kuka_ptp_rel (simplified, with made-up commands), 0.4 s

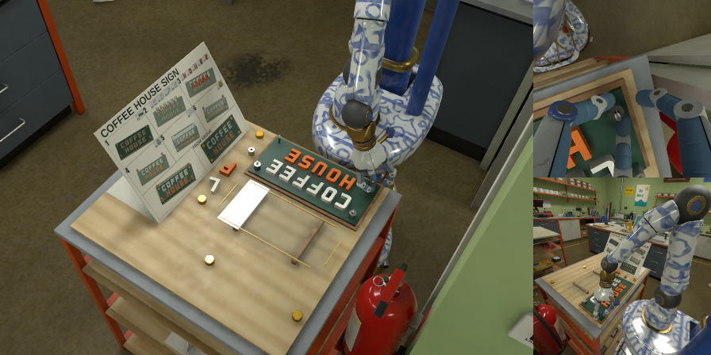R joints 26 3 46 140 30 39 -47, 297 179 51, -8 34 -94, 73 66 18, 26, tips 0 -18 147, 22 13 146, -16 11 147. Torso joints 485. Base. Camera 1220 398 1209, -53 -33 -79, -54 84 1

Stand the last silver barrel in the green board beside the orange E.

PTP_REL {A1 0.08, A2 -0.59, A3 -0.06, A4 -0.20, A5 0.23, A6 0.74, A7 -0.09}
GRIP(37.1)
SET_thumb({thumb_x 0.0, thumb_y -6.1, thumb_z -0.3})
SET_index({index_x 1.9, index_y 0.8, index_z 0.0})
SET_middle({middle_x -5.3, middle_y 2.2, middle_z 0.4})
